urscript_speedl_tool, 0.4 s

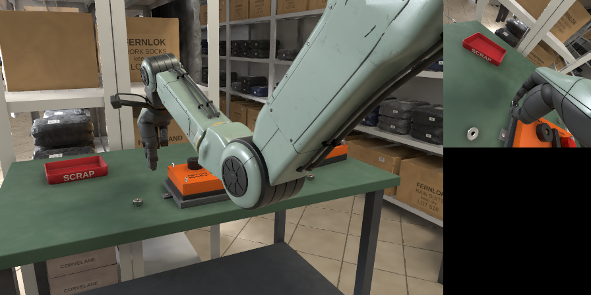R -179 286 855, 1 100 0, -31 0 95, 6, tips 20 39 148, 21 73 150, 9 54 75, -14 51 67. Base. Camera 367, 0 28 96, 100 0 0

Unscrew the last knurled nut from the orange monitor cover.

speedl(in_tool([0.135, -0.015, 0.098, 0.00, 0.00, 0.00]), a=5)
rq_move(255)
set_thumb([0.000, 0.000, 0.000])
set_index([0.000, 0.000, 0.000])
set_middle([0.000, 0.000, 0.000])
set_ring([0.000, 0.000, 0.000])
set_base([0.000, 0.000, 0.000])
